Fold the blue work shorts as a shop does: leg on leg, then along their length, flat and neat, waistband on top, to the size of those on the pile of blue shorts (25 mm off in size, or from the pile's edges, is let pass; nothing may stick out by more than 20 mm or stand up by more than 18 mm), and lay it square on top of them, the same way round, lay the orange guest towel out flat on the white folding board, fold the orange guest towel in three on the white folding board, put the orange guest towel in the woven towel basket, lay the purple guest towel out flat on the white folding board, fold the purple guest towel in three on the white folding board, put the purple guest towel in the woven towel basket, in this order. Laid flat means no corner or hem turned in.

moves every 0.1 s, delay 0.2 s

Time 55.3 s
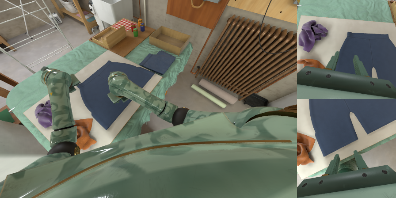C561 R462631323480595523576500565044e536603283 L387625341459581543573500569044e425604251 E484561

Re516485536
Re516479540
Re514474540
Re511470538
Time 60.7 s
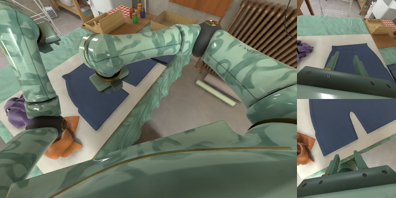C561 R465590314479595524576500565044e543546326 L399566354459565564583498556044e417585272 E484561

L488524505496499498500e453468486
R500500499 L475530496494495496500e457468483
L464533488493491495500e462470481
L458532482493488494500e467473480
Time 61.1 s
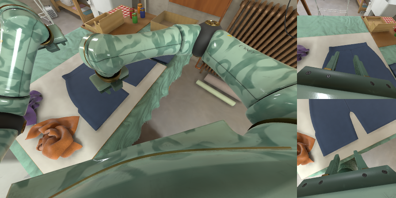C561 R465590314479595524576500565044e543546326 L397573360459568561584500555044e396572269 E484561

L459528478494487494500e474477481
L465521479495489495500e481482484
L474515483497491496500e487487488
L484509489498494498500e493493493
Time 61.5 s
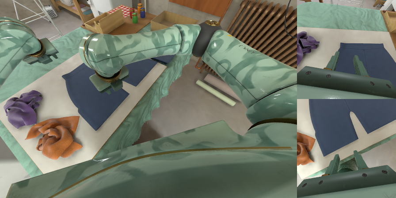C561 R465590313479595524576500565044e544546326 L380586352455576547572500569044e382560260 E484561

Le498497498
L500500499
hold
hold
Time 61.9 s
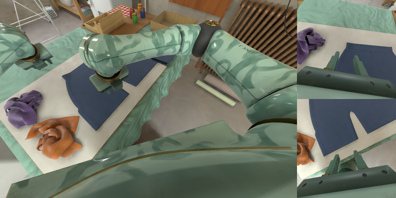C561 R465590313479595524576500565044e543546326 L374589349454579542567500574044e379557257 E484561

hold
hold
hold
L501499499
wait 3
R500503500e500493502 L500503500e501507501
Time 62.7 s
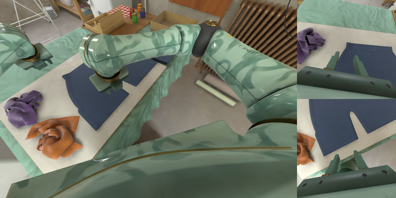C561 R465590313479595524576500565044e543546326 L374589349454579542567500574044e379557257 E484561

R500510500e499490505 L500511500e502518502
R500518500499500499500e498494506 L500519500e501527503
R500523500e497500507 L500524501499500500500e501532503
R500527500e497505507 L500527501e501535503
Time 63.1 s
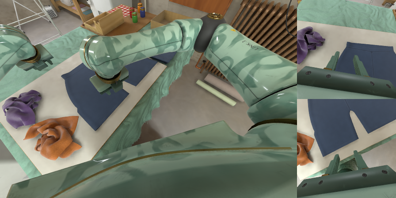C561 R465591313480595524576500565044e543541326 L374590348454579541567500574044e379558256 E484561

R501525500e497507506 L500525500e500533502
R501521499e497508506 L500521499e499529501
R500518499e497508506 L500518499e499526502
R500518499e496509505 L500518500e498525502
